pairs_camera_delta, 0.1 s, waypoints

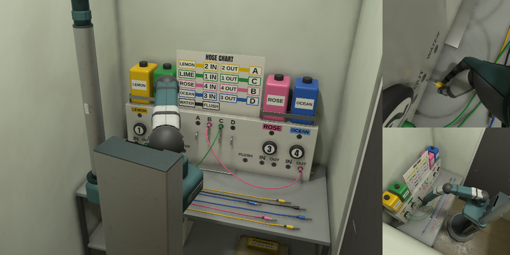R -132 136 1946, -51 30 81, 64 76 13, 4, tips 14 32 125, 16 57 126, 7 45 62. Base. Camera 1072, 1 -89 -45

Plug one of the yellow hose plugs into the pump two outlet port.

position x=+3 y=-1 z=+1 rotation rx=-1.3 ry=+0.1 rz=-0.1 grip=-4 thumb thumb_x=+3 thumb_y=+16 thumb_z=-5 index index_x=+3 index_y=-15 index_z=-5 middle middle_x=+0 middle_y=+0 middle_z=+1 | base forward=+0 left=+0 turn_left=+0.0
